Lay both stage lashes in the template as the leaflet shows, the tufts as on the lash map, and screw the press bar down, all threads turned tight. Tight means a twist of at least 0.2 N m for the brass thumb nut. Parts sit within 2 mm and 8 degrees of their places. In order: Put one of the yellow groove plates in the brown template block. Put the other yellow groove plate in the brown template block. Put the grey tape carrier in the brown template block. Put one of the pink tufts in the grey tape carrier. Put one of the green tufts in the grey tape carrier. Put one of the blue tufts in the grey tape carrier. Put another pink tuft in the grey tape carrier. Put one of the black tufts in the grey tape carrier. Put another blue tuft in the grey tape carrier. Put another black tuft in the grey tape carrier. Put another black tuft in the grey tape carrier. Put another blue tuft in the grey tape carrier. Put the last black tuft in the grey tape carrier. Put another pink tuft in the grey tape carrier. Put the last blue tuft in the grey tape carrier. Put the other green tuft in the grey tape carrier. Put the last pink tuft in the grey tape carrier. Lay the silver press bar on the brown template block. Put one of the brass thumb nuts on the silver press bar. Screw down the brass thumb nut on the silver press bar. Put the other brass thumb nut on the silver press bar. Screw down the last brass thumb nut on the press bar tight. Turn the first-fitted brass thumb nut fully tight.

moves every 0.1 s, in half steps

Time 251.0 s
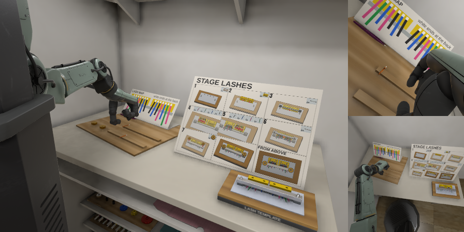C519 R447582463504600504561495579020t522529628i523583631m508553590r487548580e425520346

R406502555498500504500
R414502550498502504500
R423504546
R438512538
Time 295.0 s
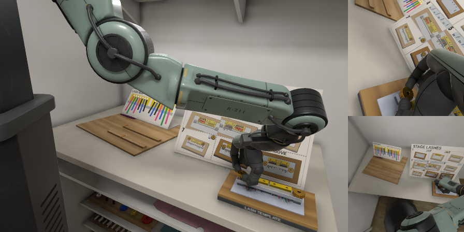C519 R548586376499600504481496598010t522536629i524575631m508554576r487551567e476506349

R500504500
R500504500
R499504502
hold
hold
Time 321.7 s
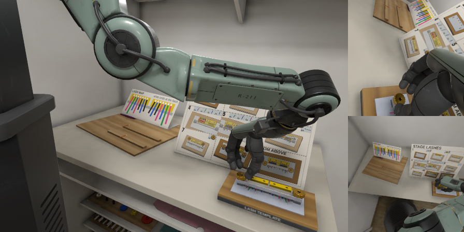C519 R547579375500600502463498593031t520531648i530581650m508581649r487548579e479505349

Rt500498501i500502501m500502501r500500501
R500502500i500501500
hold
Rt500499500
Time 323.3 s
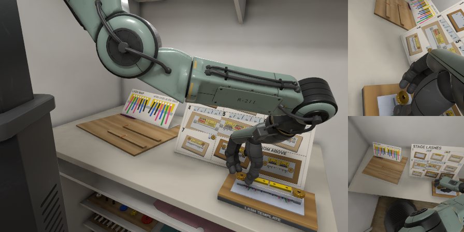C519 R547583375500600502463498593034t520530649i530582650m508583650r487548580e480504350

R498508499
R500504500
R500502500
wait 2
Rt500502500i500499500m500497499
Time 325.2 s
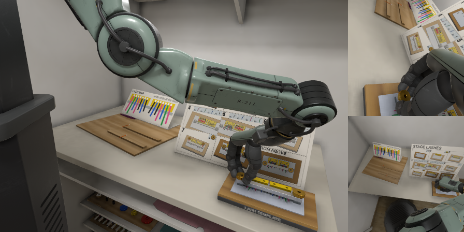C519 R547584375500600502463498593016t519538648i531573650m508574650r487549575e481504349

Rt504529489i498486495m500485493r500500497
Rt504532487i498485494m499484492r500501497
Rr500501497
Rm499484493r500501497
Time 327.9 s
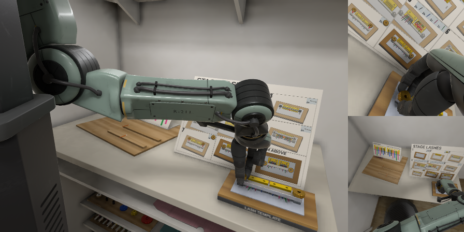C519 R546584375501600501554498584015t516539648i531572649m508574650r487552568e449517350

R501500498501522498500
Rt513532487
hold
hold
Rt507517495i498493497m500491496
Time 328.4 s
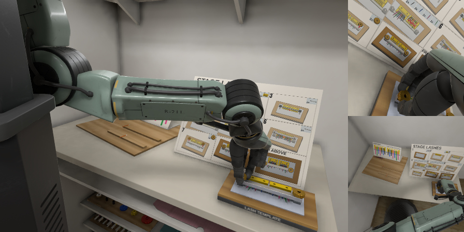C519 R546584375502600502561497579015t516539648i531572649m508574650r487552568e446518350

Rt499500500i500499500m500500501
Rt500499500i499500500m500501500
Ri499500500
Rt501500500i500500499m500500499
Rt501499500i500501500m500501500
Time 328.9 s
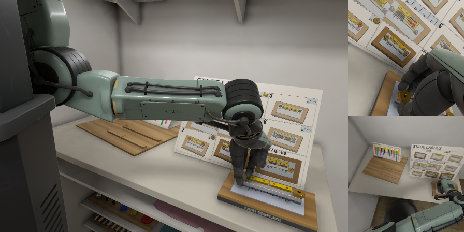C519 R547584375502600502562498579020t514537648i531575649m508576650r487552568e446518350

Rt501495500i500504500m500505500r500500501
Rt503491500i500509500m500508499r500498505
Rt504494500i500510500m500506499r500499506
Ri500505501m500502500r500499506
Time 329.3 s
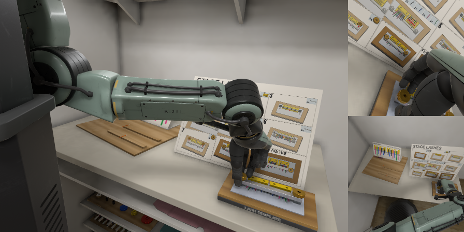C519 R547584374502600502562498579035t518529648i531584649m508583649r487551573e445518350

Ri500500501r500499506
Rr500498505
Rr500498504
hold
hold
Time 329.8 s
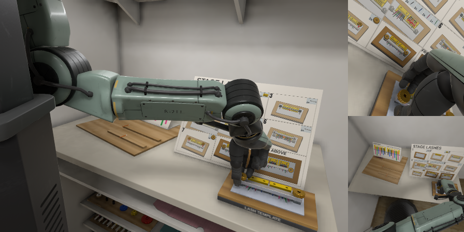C519 R547584374502600502562498579034t519529648i531583650m508582650r487548579e445518350

R500498500499472502500
R500498500499442502500
R504498500500432500500
R503500499500432500500
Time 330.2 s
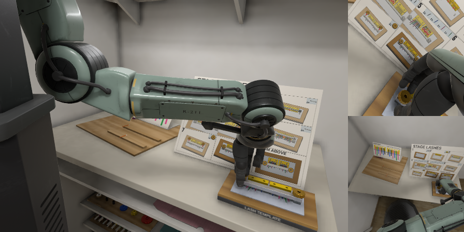C519 R546584375501600501531498595034t519529648i531583650m508582650r487548579e456515349

R503498499499432502500
R502498501501432503500
R500498500502432501500
R500498500500438500500
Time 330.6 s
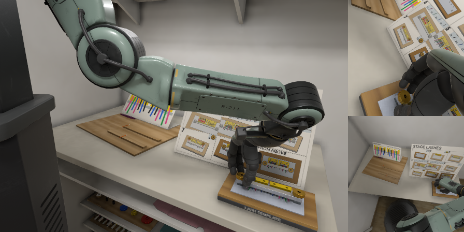C519 R547584375500600502479498598034t519529648i531583650m508582650r487548579e474507349

R502496501499462502500
hold
hold
hold
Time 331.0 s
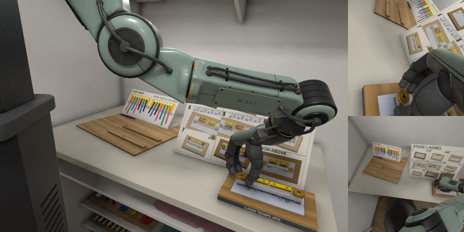C519 R547583375500600502463498593034t519529648i531583650m508582650r487548579e481504350

hold
Ri500497500m500498500
Rt501503501i500494500m500495500
Ri500494500m500495500
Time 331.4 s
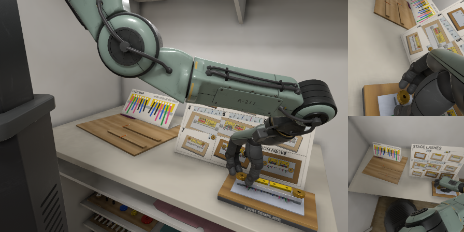C519 R547583375499600502463498593031t519530648i531580650m508580650r487548579e481504350

R498500499t500504501i500493500m500495500
Rt500505500i500493500m500495500
Rt500506500i500493500m500495500
Rt500506500i500498500m500499500
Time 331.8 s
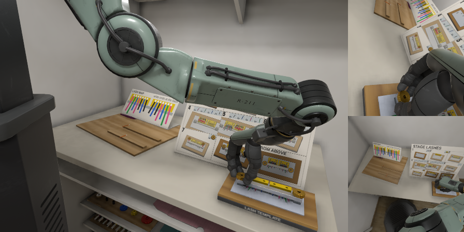C519 R547583375499600502463498593020t519535649i531573651m508575650r487548579e480504350

Rt500506498i499495498m500497498
Rt502519494i498489496m500491496r500500498
Rt503530488i497483493m499485493r500500496
Rt504533487i496481493m499484493
Rm499484493r500500496
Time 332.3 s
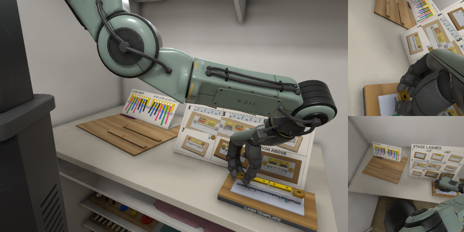C519 R547584375499600502464498593015t520538648i531571650m508573649r487548576e480504349

Rt503532487r500500497
Rr500500497
Rr500501497
hold
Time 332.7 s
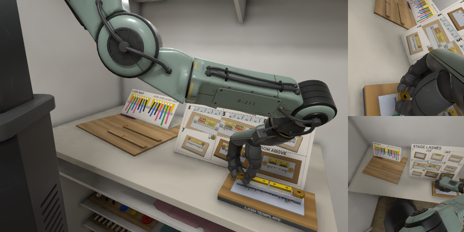C519 R547584375499600502464498593015t520538648i531571650m508573649r487549571e480504349

R502500501500510500500r500501497
R500500500500522500500
R500500500501534498500r500501498
R502500501500542500500
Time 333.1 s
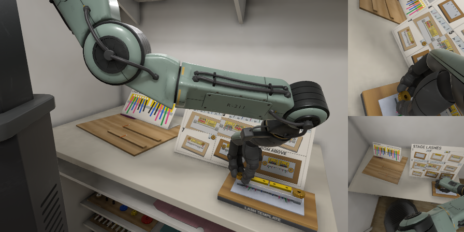C519 R546584375499600502483498598015t517538648i531570650m508574650r487550569e475507349

R502500501500538500500r500502498
R504500502499530497500
R506500501499516497500t509532488m499482492
hold
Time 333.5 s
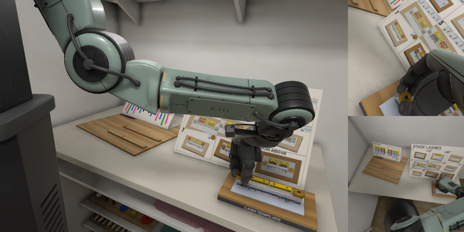C519 R546584375500600502500498600014t514538648i531569650m508574650r487552567e468511349

R506500501500502500500t512532488i497485494
hold
R506500501500504500500
R504500500501514498500
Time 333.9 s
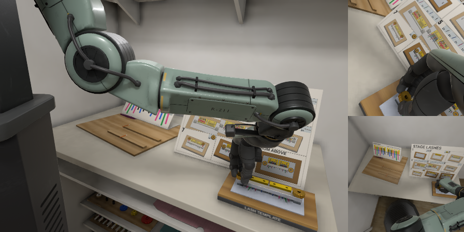C519 R546584375499600502502498600014t514538648i532568650m508574650r487552567e467511348

R504500500499524497500t513532487
R504500500498528499500
R504500500500528500500
R505500498500518500500
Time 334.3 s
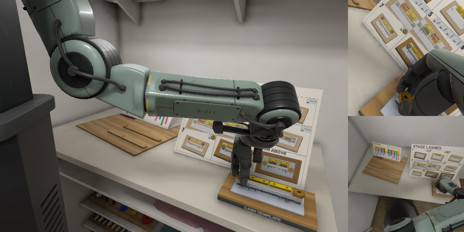C519 R546584375500600502520498598014t514539648i532568650m508574650r487552567e461513349

Rt515533487
hold
Rt516532487i496484493
R503500499501504498500
R503500499501514498500
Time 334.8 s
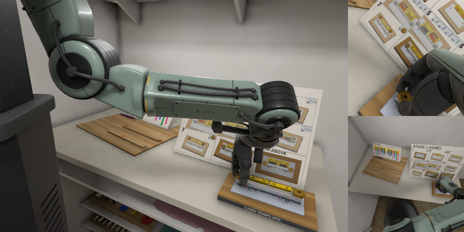C519 R546584375500600502522498598014t515539648i533569650m508574650r487552567e460514349

R502500501498526499500
R499500502498530499500t516532487i494481492
R499500502500528500500
R500500500500518500500
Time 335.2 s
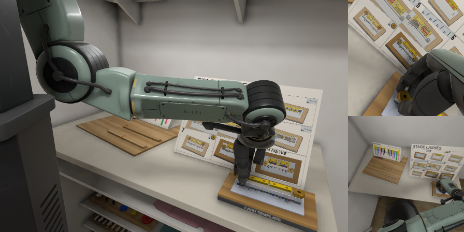C519 R547584375501600502540498592013t515539648i533570650m507572649r487552567e454516349

R500500500
Rt518533487
hold
Rt514525491i496485494m500488494
Rt505509498i498495498m500496498
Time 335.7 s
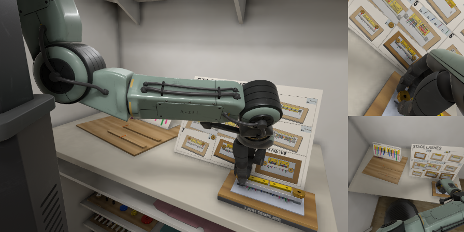C519 R547584375501600502542498591013t515539648i533570650m508572649r487552567e453516349

Rt500499500i500501500m499500500
Rm500501500
Rt501500500i500501500
Rt501500500m500501500
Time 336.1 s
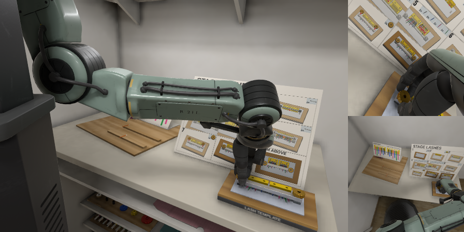C519 R547584375501600502543498590018t514536648i533572650m508574650r487552567e453516349

Rt501498500i500503500m500503500
Rt503494500i500508500m500507500r500499504
Rt505491500i499512499m501510500r500498506
Rt504495500i498508499m501506500r500499506
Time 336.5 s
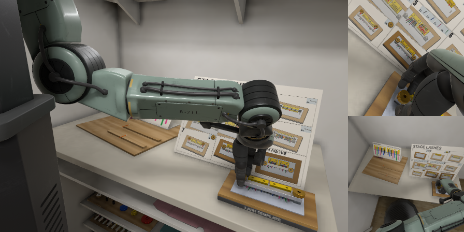C519 R547584375501600502543498590034t518529648i532582650m508583650r487550572e453516349

Ri498503500m500502500r500499507
Rm500499500r500499506
Rt500501501r500498505
Ri500499500
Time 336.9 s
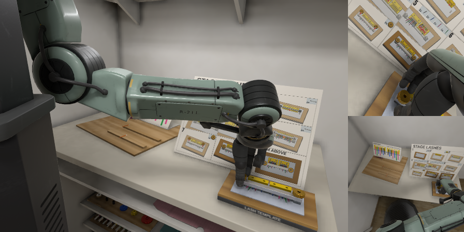C519 R547584375501600502543498590035t519529649i531583650m508583650r487548579e453516349

hold
hold
hold
R500484500
R504470497
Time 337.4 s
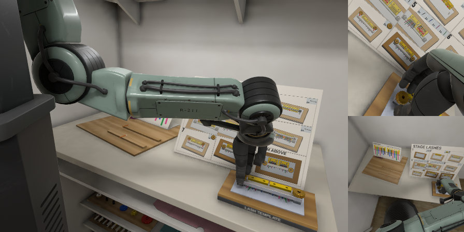C519 R547581375501600502543498590034t519530649i531582650m508583650r487548579e452516349

R523468485500498500500
R548474473500496500500
R568486463499494502500
R581496456499492502500
